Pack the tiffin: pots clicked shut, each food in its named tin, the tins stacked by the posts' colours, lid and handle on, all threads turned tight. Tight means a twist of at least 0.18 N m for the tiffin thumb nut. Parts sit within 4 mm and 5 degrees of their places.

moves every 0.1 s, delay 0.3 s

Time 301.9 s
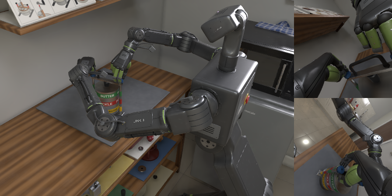C534 R480678553484599505470500404030t515524624i524569625m506569625r490540565l479539559e558651598 L445676566502582558496558418000t515453622i525450626m506449626r490459562l479460556e477672457

R501499500500475500500t500503500i500497500m500501500
R501499501501504501500t500499500m500502500
R502500500501533500500i500497500
R502499500501551500500t500499500i500501500
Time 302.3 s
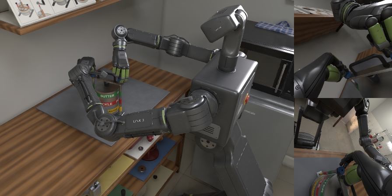C534 R480678553484598492540499408023t515527624i524566625m506565625r490540566l479539559e545646587 L445676566503582558496558419000t515453622i525450626m506449626r490459562l479460556e477672457

R502498499500555500500t501508499i499498500m500496499r500501500
R501498498499554501500t502516496i499494498m500492497r500500498l500500497e530498524
R499499498500551501500t502521493i498491497m499489496r500500497l501500497
R499498499500547501500t502518494i498491497
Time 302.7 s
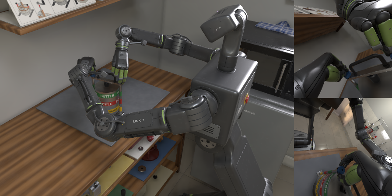C534 R480678553483599502490501400025t515526624i524565625m506567625r490540566l479539559e558650598 L445676566502582558496558419000t515453622i525450626m506449626r490459562l479460556e477672456

R499498499499533501500t501518494i498490497m499490496r500500497l501501498
Rr500500497l501500498
Rm500491497l500500498
Rr500500497l500500498
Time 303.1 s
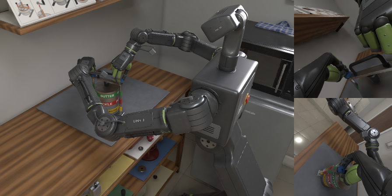C534 R481678553488598513427501431018t516531623i523564625m505565625r491540563l479539556e565647603 L445676566502582558496558419000t515453622i525450626m506449626r490459562l479460556e477672457

R500498500500500500500t500516495i499492498m500492497
Rt500507498i499496499m500496499r500500499
R500498501t500499500i500501500m500501500r500500502l500500501
Rt500498500i500503500m500503500r500500502
Rt500497500i500504500m500504500
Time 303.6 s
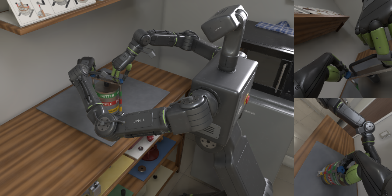C534 R480678553489598513423500436020t516530624i524565625m505565625r491540559l479540554e565646603 L445676566502582558496558419000t515453622i525450626m506449626r490459562l479460556e477672457

R501499500
Rm500501500
Rt500498500r500500502l500500502
Rt499498500m500501500r500500503
R501499500500486500500t499497500i500501500r499501504l500500503
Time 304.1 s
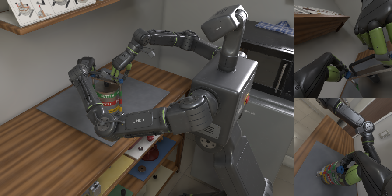C534 R480678553489598513423500436026t516527624i524568625m506568625r491540561l479540555e565646603 L445676566502582558496558419000t515453622i525450626m506449626r490459562l479460556e477672457

R502500501500467500500m501501500
R502500501500456500500r500500502l500500502
R501499501500451500500e475513481
R501499501500448500500t500504500i500496500m500495500r500500501l500499502
R501500501501445500500
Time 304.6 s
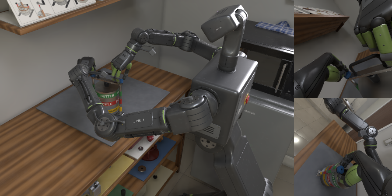C534 R481678553486599509447500415030t515524624i524569625m506569625r490540565l478540558e562649602 L445676566502582558496558419000t515453622i525450626m506449626r490459562l479460556e477672457

R500500501501446500500m500495500e461483463
R500499500500465500500t500503501i500496501m500501500
R501499500500492500500e494491494
R503500500501522500500t500499500i500501500m500499500
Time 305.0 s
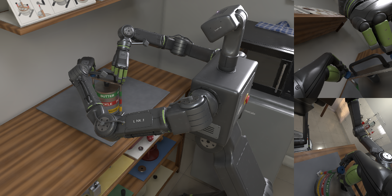C534 R480678553484599494532500405023t515527624i524566625m506566625r490540566l478539560e547648589 L445676566503582558496558419000t515453622i525450626m506449626r490459562l479460556e477672457

R502499500501546500500t500507498i499498499m500494499r500500499l501500499
R502499500500555501500t501513496i499495497m500491497r500500497l501500497
R501498499500555501500t502518494i499491497m499490496
R500498499499552501500t502518494i499491497m499488495r500500497l501500497
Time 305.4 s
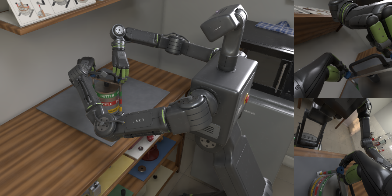C534 R480678553484599497519500402023t515527625i524565626m506566625r490540566l478539560e552648594 L445676566503581558496558419000t515453622i525450626m506449626r490459562l479460556e477671456

R499498499499549501500r500500497l501501497
R499497499499540501500t501510497i499495498m500493497r500500499l500500499
R499497500500522501500t500501500i500499500m500499500r500500501l500500501
Rt499498500i500502500m500502500
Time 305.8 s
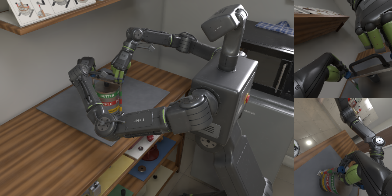C534 R481678553488599511437501422018t516531623i524564625m506565625r490540562l479539556e564648603 L445676566502582558496558419000t515453622i525450626m506449626r490459562l479460556e477671456

Rt499496500i500504500m500504500
Rl500500501
hold
Rm500502500r500500501l500500501
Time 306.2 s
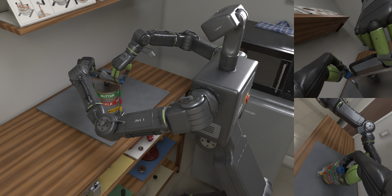C534 R480678553489598514423500436023t516528624i524566625m506567625r490540563l479539557e565646603 L445676566502582558496558419000t515453622i525450626m506449626r490459562l479460556e477671457

Rt500498501i500501501m500501500r500500502l500500502
R502500499500493500500
R502500500500475500500i500501501r500500502
R502499501500460500500i500501500
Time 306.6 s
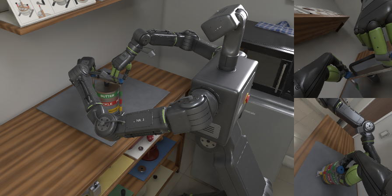C534 R480678553489598513423500436028t515526624i524568625m506570625r490540564l479539558e565646603 L445676566502582558496558419000t515453622i525450626m506449626r490459562l479460556e477671457

R501499501500452500500e480512485
R501500501500448500500t500502500i500498500m500498500
R501500501500445500500t500506500i500494500m500495500
R500499501500444501500t500506500m500495500
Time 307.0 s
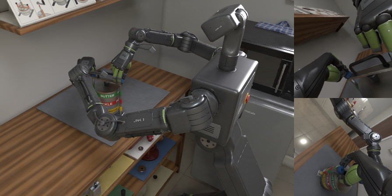C534 R481678553484599506465500406030t515524625i524569626m506570625r490540566l478539559e560650600 L445676566502582558496558419000t515453622i525450626m506449626r490459562l479460556e477672457

R500499500500457501500t500506500i500494500m500495500e469485469
R501499500501480500500t500504499i499497499m500498499
R502499500502511500500t500513496i499495498m500495498r500501498l501500498e507496509
R502500500501539500500t500520493i498491497m499492496r500500497
